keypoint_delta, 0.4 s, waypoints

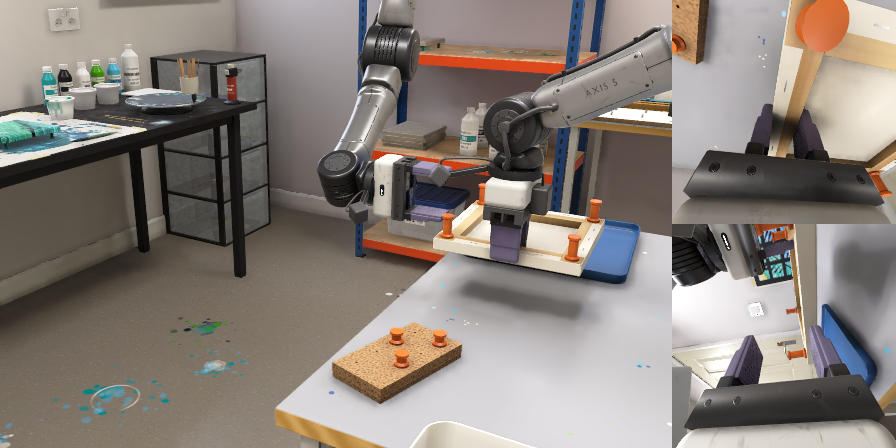R 164 329 1053, 88 0 -47, 0 100 0, 60. L 238 356 893, 0 100 -1, 47 1 88, 27. Base. Camera 462, 0 34 94, 100 0 0

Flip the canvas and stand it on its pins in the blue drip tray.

R500500500 L508462517498500496503500504 B500500500
